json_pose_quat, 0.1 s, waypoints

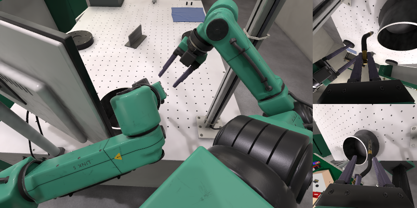R 371 -350 302, 36 30 -88, -82 -34 -46, 50. L 355 -269 315, 49 -61 -63, 43 79 -43, 14. Camera 109 -53 664, 46 -42 -79, -67 -74 0
{"right": {"position": [0.371, -0.350, 0.302], "rotation": [0.233, -0.815, 0.526, -0.073], "gripper": 0.050}, "left": {"position": [0.355, -0.269, 0.315], "rotation": [0.319, 0.138, 0.891, -0.291], "gripper": 0.014}}

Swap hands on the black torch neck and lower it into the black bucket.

{"right": {"position": [0.375, -0.360, 0.310], "rotation": [0.220, -0.819, 0.521, -0.096]}, "left": {"position": [0.354, -0.270, 0.316], "rotation": [0.319, 0.138, 0.891, -0.292], "gripper": 0.000}}
